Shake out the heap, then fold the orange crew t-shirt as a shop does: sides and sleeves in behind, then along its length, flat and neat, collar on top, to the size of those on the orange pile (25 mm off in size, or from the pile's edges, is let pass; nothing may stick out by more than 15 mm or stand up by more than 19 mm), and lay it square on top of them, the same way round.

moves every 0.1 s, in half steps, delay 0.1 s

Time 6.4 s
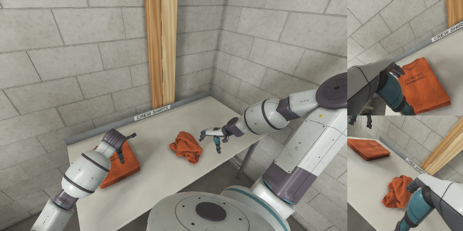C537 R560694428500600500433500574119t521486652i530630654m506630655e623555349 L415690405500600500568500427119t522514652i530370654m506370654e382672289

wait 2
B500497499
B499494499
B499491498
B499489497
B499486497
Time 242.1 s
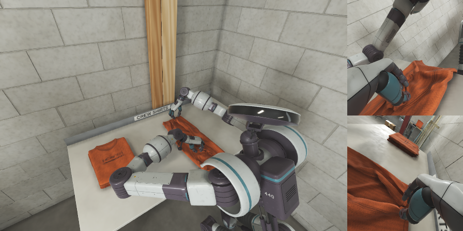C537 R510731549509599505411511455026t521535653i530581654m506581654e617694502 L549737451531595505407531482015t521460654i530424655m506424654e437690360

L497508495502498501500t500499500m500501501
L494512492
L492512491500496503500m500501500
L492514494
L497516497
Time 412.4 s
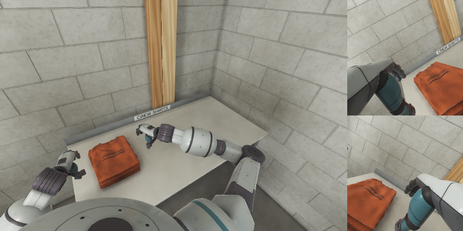C537 R454683427474595520441468574089t521503653i530613655m506613654e595665377 L373683379494595532541532415089t521497653i530387655m506387654e341700252

L477506570496496499500
L476506571496494499500
L476506571497494500500e510486559
L476510571497494500500
L475510570497494500500
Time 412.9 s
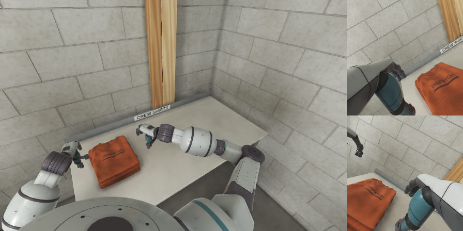C537 R454683427474595520441469574089t521503653i530613655m506613654e595665377 L367685397493596527545528415089t521497653i530387655m506387654e345697267

L479514568497496500500
L478514566499496502500
L480518564499494502500
L480518564497494500500
L479520561497494500500e516484545
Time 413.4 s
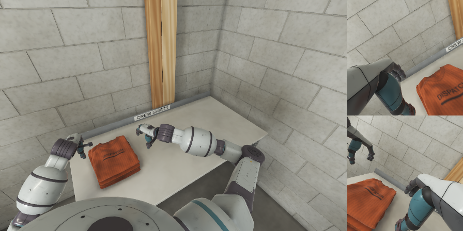C537 R454683427474595520441469574089t521503653i530613655m506613654e595665377 L362688414492597524549525416089t521497653i530387655m506387654e349695281

L479520558497494500500e515484541
L481524557497494500500e518488541
L482524555499494502500e520488541
R500500500 L483526554499494502500
L483526554497496500500
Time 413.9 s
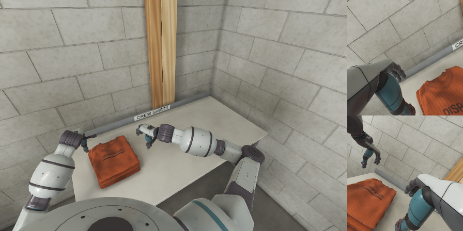C537 R454683427474595520441469574089t521503653i530613655m506613654e595665377 L357694430491598519553521418089t521497653i530387655m506387654e355690293

L483530551497496500500
L484528550497494500500
L484528547499494502500
L485530545499496502500
L485534545499496502500
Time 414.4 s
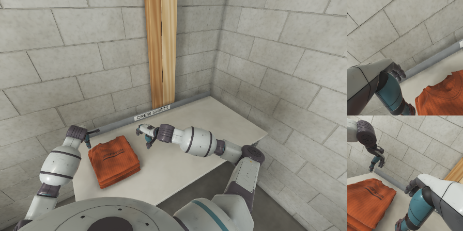C537 R454683427474595520441469574089t521503653i530613655m506613654e595665377 L353701443491598515557518420089t521497653i530387655m506387654e362687304

L485540545
L488550545
L488558539
L488560532e521498518
L492560519e515504510
